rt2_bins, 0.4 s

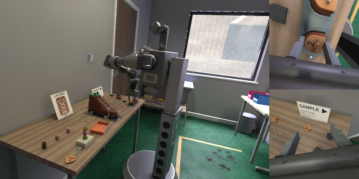R 577 -71 257, 51 43 -74, 64 -76 0, 76. L 303 -29 44, 3 -17 -98, -98 -20 0, 46. Base. Camera -401 1191 544, 47 -84 -26, -85 -51 9

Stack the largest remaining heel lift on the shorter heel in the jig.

0 133 146 97 118 140 138 114 131 130 140 128 128 129 110 128 128 128
